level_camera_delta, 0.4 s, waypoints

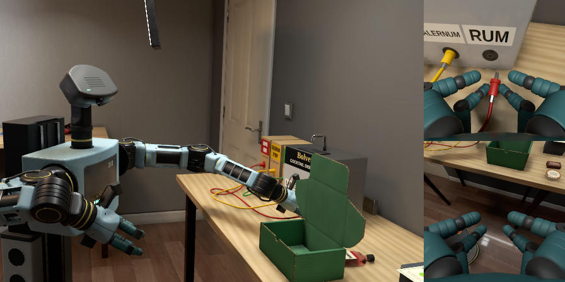R -154 393 863, 65 57 51, 62 0 -79, 33, tips 19 -25 109, 19 25 109, -19 21 131, -19 -21 131. L 348 493 1374, 75 51 42, 49 0 -87, 34, tips 19 25 110, 19 -25 109, -19 -14 132, -19 13 132. Base. Camera 546, 1 18 98, 100 -4 0

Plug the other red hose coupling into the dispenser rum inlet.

R500500500t500500500i500500499r500500500 L510484520498487504499t500500500i500500500m500518492r500485494 B500500500
